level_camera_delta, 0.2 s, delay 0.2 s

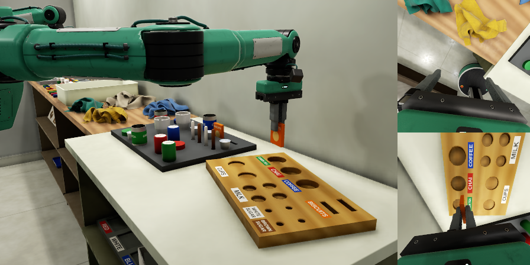R 202 245 889, 0 100 1, -93 1 -38, 9. L -564 137 1442, 0 100 0, 79 0 -62, 110. Base. Camera 378, -1 28 96, 100 2 0

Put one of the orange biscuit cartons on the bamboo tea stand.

R542501402500508501498 L500500500500500500500 B500500500
